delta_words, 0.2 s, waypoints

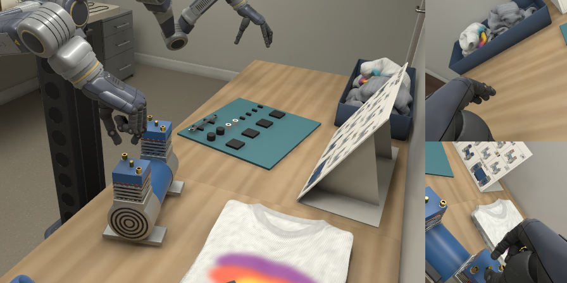R -145 398 715, 0 100 0, 99 0 10, 7, tips 15 31 124, 16 62 125, 6 44 74, -10 40 66, -21 39 60. L 170 451 1583, 0 100 0, -99 0 15, 96, tips 15 12 123, 21 -106 124, 4 -106 125, -13 -107 122, -28 -104 102. Base. Camera 1425, 2 49 87, 100 -5 0

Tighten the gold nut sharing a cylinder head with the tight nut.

R left 4 up 2 away 6 ccw 17 close 1t500500500i500500500m501499499r500500500l499500499 L right 0 cw 1 B500500500
